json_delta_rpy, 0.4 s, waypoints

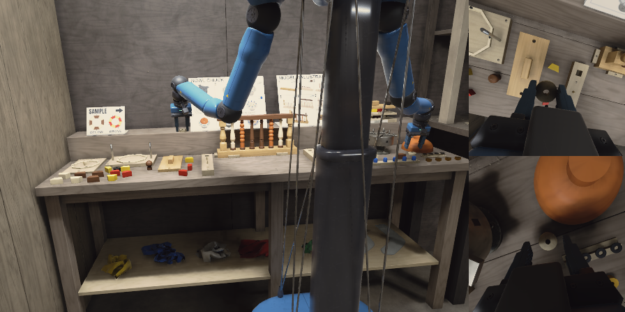R 477 -644 48, 30 -6 -95, -18 -98 0, 57. L 507 532 187, 31 3 -95, 9 -100 0, 38. Base. Camera -1044 427 478, 96 -9 -27, -10 -99 -3

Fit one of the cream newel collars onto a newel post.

{"right": {"position": {"x": 0.2, "y": -0.1, "z": -0.1}}, "left": {"position": {"x": 72.6, "y": -118.8, "z": 55.1}, "rotation": {"roll": -0.2, "pitch": 0.1, "yaw": -3.2}, "grip": 0.30}}
